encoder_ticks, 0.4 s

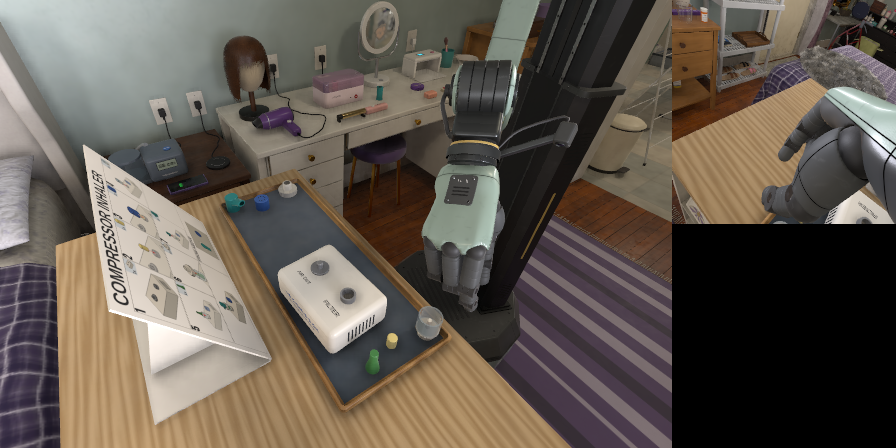R joints -53 22 98 9 -79 15, 417 552 196, -19 23 -96, 71 71 3, 20, tips 20 28 149, 20 82 150, 8 53 89, -14 48 80. Torso joints 778. Camera 659 808 574, -14 -74 -66, -98 19 0
1449,2301,3163,2146,1146,2216,20,20,28,149,20,82,150,8,53,89,-14,48,80,778

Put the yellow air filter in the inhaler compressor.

1493,2326,3059,2165,1174,1942,0,22,51,143,23,60,144,8,52,85,-13,48,76,778
